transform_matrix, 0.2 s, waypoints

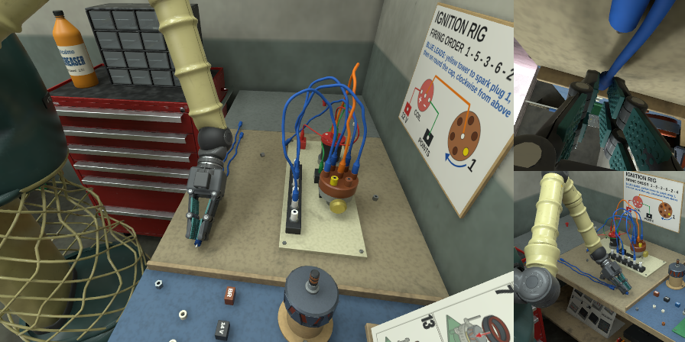R 514 -450 42, -40 -71 -58, 87 -49 0, 13. Base. Camera 507 -868 520, 27 74 -61, 94 -35 -1
matrix: 0.280 0.872 -0.401 0.514 0.506 -0.489 -0.710 -0.450 -0.816 -0.004 -0.578 0.042; gripper: 0.013
base: 0.000 0.000 0.000

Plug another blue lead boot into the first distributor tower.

matrix: 0.310 0.872 -0.379 0.511 0.553 -0.490 -0.674 -0.454 -0.773 -0.001 -0.634 0.083; gripper: 0.000
